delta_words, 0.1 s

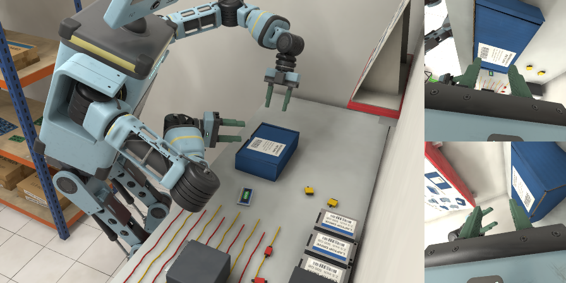R 83 658 1011, 98 14 11, -15 99 7, 50. L 215 630 1127, -20 91 -37, 89 1 -46, 50. Base. Camera 806, 0 57 82, 100 1 0

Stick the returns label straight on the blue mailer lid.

done
